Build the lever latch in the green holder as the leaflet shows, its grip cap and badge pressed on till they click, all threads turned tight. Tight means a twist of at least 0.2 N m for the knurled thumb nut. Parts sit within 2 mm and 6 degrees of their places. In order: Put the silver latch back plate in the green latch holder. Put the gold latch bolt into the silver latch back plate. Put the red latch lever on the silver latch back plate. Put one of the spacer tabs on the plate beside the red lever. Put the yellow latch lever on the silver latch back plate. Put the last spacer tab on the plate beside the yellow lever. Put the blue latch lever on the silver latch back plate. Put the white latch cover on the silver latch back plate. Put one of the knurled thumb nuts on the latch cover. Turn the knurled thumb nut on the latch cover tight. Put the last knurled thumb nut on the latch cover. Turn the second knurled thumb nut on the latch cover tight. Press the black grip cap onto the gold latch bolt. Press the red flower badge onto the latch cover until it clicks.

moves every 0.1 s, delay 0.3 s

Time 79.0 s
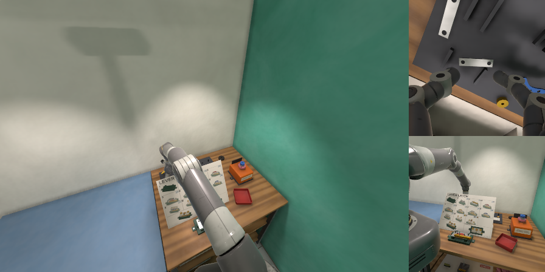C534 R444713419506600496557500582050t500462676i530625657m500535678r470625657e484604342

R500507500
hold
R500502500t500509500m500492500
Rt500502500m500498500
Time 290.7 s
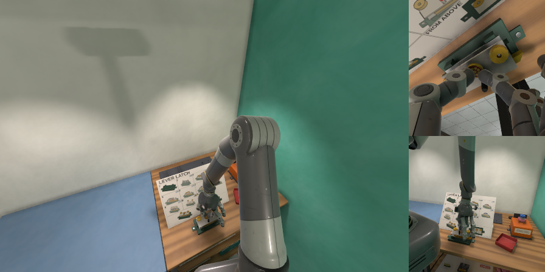C534 R504707350495599486597501475004t500485676i530595676m500512679r470595676e532550323

R501500499
R501500500
hold
R500500501
hold
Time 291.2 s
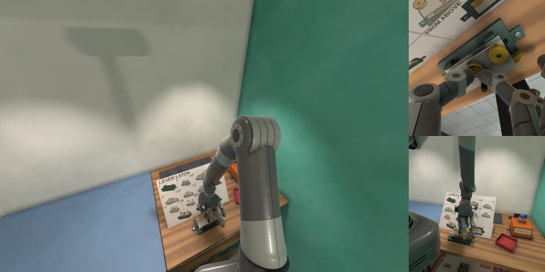C534 R505707350495599486597501475004t500485676i530595676m500512679r470595676e532550323

R500500500
R500501499
R500503499
hold
hold
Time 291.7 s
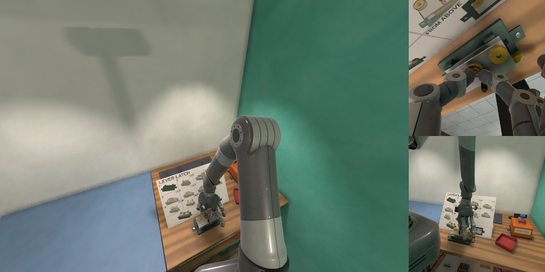C534 R505707350495599486597501475004t500485676i530595676m500512679r470595676e532550323

R500499499
R500496499
R500493500
R500492500
R500495500
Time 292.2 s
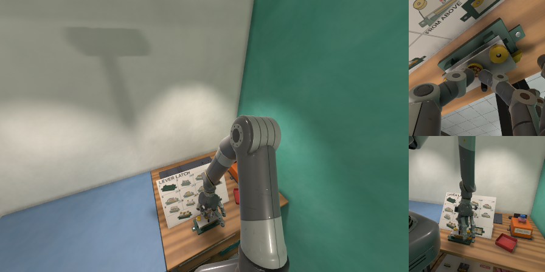C534 R505706350495599486597501475004t500485676i530595676m500512679r470595676e532550323

hold
hold
R500504500499500500500
R500508501499499499500
